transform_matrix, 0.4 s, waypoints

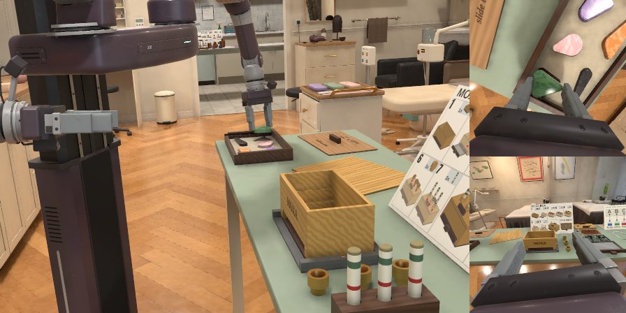R 201 -337 280, 87 49 -7, 49 -86 13, 94. L 140 604 64, 14 -13 -98, -67 -74 0, 58. Base. Camera 684 -996 430, -36 89 -27, 93 36 -5
right matrix: -0.005 0.494 0.869 0.201 0.149 -0.859 0.489 -0.337 0.989 0.132 -0.069 0.280; gripper: 0.094
left matrix: 0.730 -0.669 0.140 0.140 -0.658 -0.743 -0.125 0.604 0.188 -0.001 -0.982 0.064; gripper: 0.058
base: 0.000 0.000 0.000

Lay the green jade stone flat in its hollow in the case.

right matrix: -0.004 0.494 0.869 0.201 0.148 -0.860 0.489 -0.337 0.989 0.131 -0.069 0.280
left matrix: 0.729 -0.669 0.145 0.140 -0.659 -0.743 -0.118 0.604 0.187 -0.010 -0.982 0.058; gripper: 0.048
